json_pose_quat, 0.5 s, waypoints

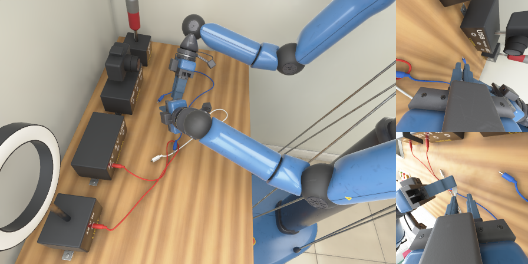R 541 -150 102, 12 63 -77, 33 -75 -57, 24. L 572 -91 85, 49 -61 -62, 22 -60 77, 8. Base. Camera 482 405 731, -4 -56 -83, -99 -10 11
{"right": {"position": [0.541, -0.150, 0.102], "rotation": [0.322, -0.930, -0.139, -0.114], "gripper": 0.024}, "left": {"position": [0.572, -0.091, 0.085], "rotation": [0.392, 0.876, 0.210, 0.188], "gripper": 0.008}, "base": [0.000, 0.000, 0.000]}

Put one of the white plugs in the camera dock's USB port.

{"right": {"position": [0.542, -0.112, 0.085], "rotation": [0.362, -0.920, -0.096, -0.118]}, "left": {"position": [0.572, -0.091, 0.086], "gripper": 0.000}}
